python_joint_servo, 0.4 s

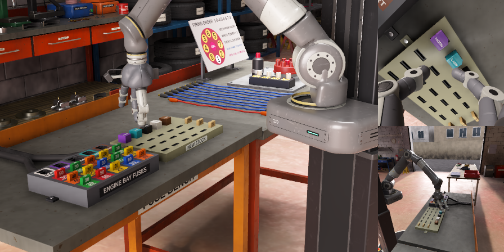R joints 40 37 -32 102 9 55 10, 290 -509 71, -1 -3 -100, -31 -95 3, 38, tips 0 -31 176, 30 125 157, 0 29 178, -30 125 157. Torso joints 773. Base. Camera 1146 989 563, -55 -78 -29, -82 58 -2
arm.servo_j([0.705, 0.648, -0.560, 1.772, 0.165, 0.956, 0.174])
arm.gripper.move(0.038)
arm.move_thumb(0.000, -0.031, 0.176)
arm.move_index(0.030, 0.125, 0.157)
arm.move_middle(0.000, 0.029, 0.178)
arm.move_ring(-0.030, 0.125, 0.157)
torso.move(0.773)
base.move(0.000, 0.000, 0.000)

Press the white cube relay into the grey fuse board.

arm.servo_j([0.890, 0.651, -0.468, 1.728, 0.116, 0.953, -0.194])
arm.gripper.move(0.037)
arm.move_thumb(0.000, -0.032, 0.176)
arm.move_ring(-0.030, 0.125, 0.156)
